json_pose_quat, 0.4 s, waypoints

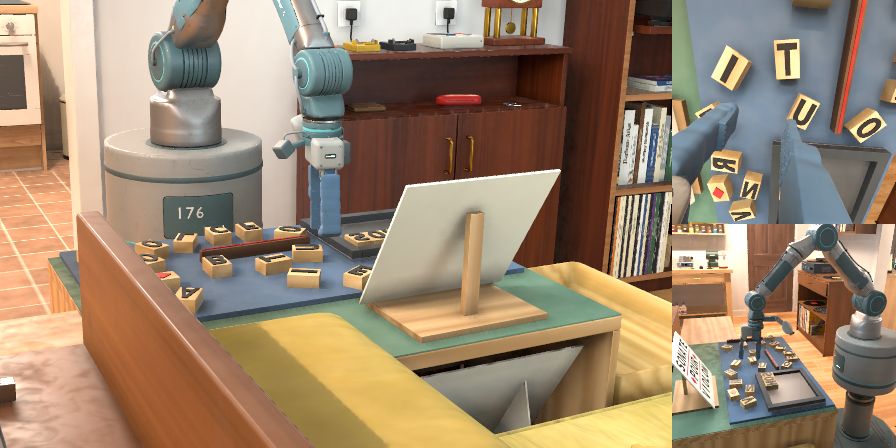R 594 121 83, 0 1 -100, -100 9 0, 56. Base. Camera 2029 -358 515, -91 32 -28, 33 94 2
{"arm": {"position": [0.594, 0.121, 0.083], "rotation": [0.002, -0.676, 0.737, 0.003], "gripper": 0.056}, "base": [0.000, 0.000, 0.000]}

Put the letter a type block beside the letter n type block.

{"arm": {"position": [0.661, -0.018, 0.082], "rotation": [0.001, -0.602, 0.799, 0.000]}}
